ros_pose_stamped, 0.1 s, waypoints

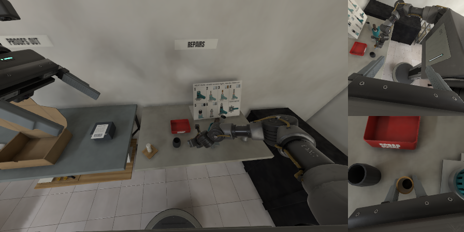R 584 -139 785, 47 21 -86, 41 -91 0, 34. L 313 189 1344, -10 -74 -67, -99 1 13, 110. Base. Camera 131 -2 1496, 71 -2 -71, -2 -100 0
right_pose: {position: {x: 0.5839, y: -0.1387, z: 0.7853}, orientation: {x: -0.942, y: -0.201, z: -0.262, w: 0.058}}
right_gripper: {position: 0.0339}
left_pose: {position: {x: 0.3131, y: 0.1889, z: 1.3437}, orientation: {x: 0.661, y: -0.630, z: 0.241, w: 0.330}}
left_gripper: {position: 0.1100}
base: {forward: 0.0000, left: 0.0000, turn_left: 0.000}

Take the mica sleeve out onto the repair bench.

right_pose: {position: {x: 0.5843, y: -0.1386, z: 0.7850}, orientation: {x: -0.942, y: -0.201, z: -0.262, w: 0.058}}
right_gripper: {position: 0.0486}
left_pose: {position: {x: 0.3135, y: 0.1887, z: 1.3428}, orientation: {x: 0.661, y: -0.630, z: 0.241, w: 0.330}}
base: {forward: 0.0001, left: 0.0000, turn_left: -0.001}
